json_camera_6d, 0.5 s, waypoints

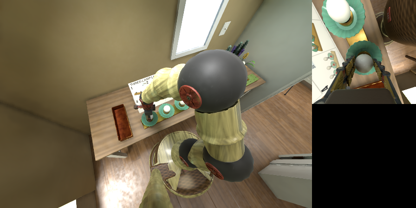R -52 95 825, 0 47 88, 8 88 -47, 56. Base. Camera 901, 0 -48 -88
{"arm": {"position": [-0.052, 0.095, 0.825], "rotation": [0.997, -0.071, 0.041, 0.082, 0.878, -0.472], "gripper": 0.056}, "base": [0.000, 0.000, 0.000]}

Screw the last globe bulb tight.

{"arm": {"position": [-0.052, 0.096, 0.824], "rotation": [0.810, 0.524, -0.264, -0.587, 0.715, -0.381], "gripper": 0.052}, "base": [0.000, 0.000, 0.000]}
